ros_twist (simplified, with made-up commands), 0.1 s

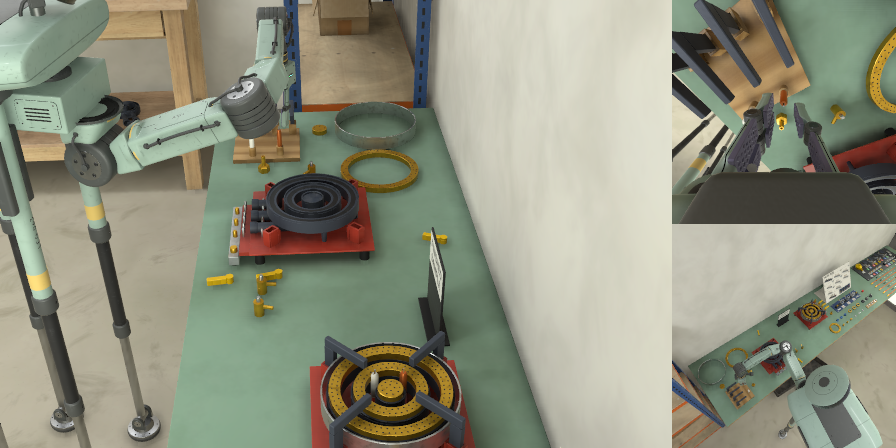R 516 369 116, 0 0 -100, 96 -26 0, 26. Base. Camera 1028 -1371 1005, -17 81 -56, 98 20 -1

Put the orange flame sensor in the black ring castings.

twist: {linear: {x: 0.003, y: 0.001, z: -0.058}, angular: {x: 0.00, y: 0.00, z: 0.00}}
gripper: {position: 0.026}
cmd_vel: {linear: {x: 0.000, y: 0.000}, angular: {z: 0.00}}
